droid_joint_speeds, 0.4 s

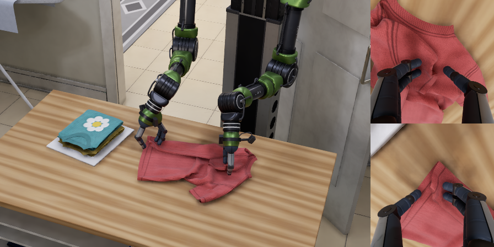R joints -20 6 94 -29 -72 -131, 544 -110 26, 0 0 -100, -89 45 0, 42, tips 0 -31 145, 12 29 147, -12 29 146. L joints -8 -1 103 -25 -70 -140, 516 207 32, 0 0 -100, 86 51 0, 43, tips 0 31 145, 12 -29 146, -12 -29 146. Torso joints 674. Base. Camera 1894 840 1293, -70 -41 -58, -52 86 1

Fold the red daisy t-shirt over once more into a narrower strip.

[0.01, 0.01, -0.02, 0.00, 0.01, -0.01, 0.67, 0.000, 0.002, 0.000, 0.000, 0.000, 0.000, 0.000, 0.000, 0.000, 0.01, 0.01, -0.01, 0.01, 0.00, -0.01, 0.67, 0.000, -0.003, -0.001, 0.000, 0.000, 0.000, 0.000, 0.000, 0.000, 0.000, 0.000, 0.000, 0.000]
